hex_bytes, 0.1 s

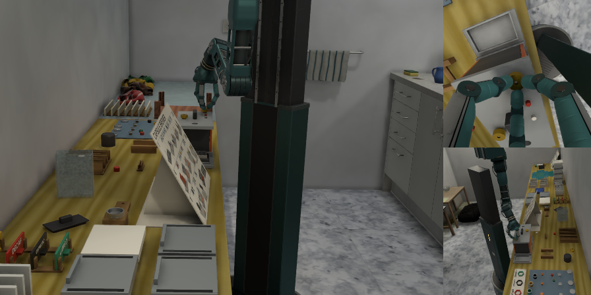R -52 430 2126, 1 100 -1, 69 -1 -73, 14, tips 0 -16 153, 13 8 153, -13 7 153. Base. Camera 620, 1 27 96, 100 -3 0

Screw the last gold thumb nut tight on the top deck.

7FC8047FD8027FB53FE75800800800800800800800800800800800800
